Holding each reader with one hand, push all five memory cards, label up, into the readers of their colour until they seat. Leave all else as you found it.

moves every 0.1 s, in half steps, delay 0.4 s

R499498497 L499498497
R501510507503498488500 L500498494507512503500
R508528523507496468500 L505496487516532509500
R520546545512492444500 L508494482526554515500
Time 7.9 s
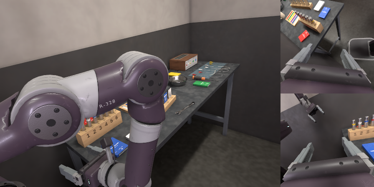C525 R437597352414507551552511585094e499525327 L360581387564575516476539411094e327474352

R534558564519488423500 L507494477537576520500
R545554575520484413500 L506494474543588522500
R553540580520482413500 L503494477545592521500
R555524581520480415500 L499492482544592520500
R555506583519480417500 L496492488542592519500
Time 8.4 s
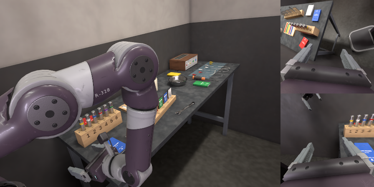C525 R441605360418529549547489587094e495521333 L361581384561579508447549431094e329473350

R551488586517480421500 L495490491542592519500
R545472585515478426500 L491490496540592519500
R536454580514478430500 L490488503537592520500
R527442576510480433500 L491486507537594520500
R514430571509482437500 L491482511537594520500
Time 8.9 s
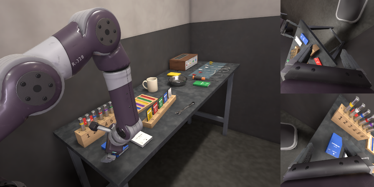C525 R455613383451574547503448585094e477504345 L362579380545589495413545521094e335469345

R502420564506482442500 L491480516535592521500
R492428546504486454500 L494480515529578518500
R487444527500490470500 L497482514520556515500
R487456516498492478500 L499484513514544512500
R487458516499492480500 L502488512515540511500
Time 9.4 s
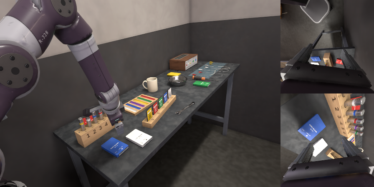C525 R462599405493586550453453575094e456489347 L359575382524597498466510593094e339467338

R481456514499492482500e467490476 L500486511515544511500e502496494
R466440510497490477500e454490455 L501476518521562517500e502496496
R446422504494484472500 L504468528529582525500e507490479
R431414493490482472500 L507460531531590530500e504492476
R423418481488482478500 L512454535530590532500e502494475
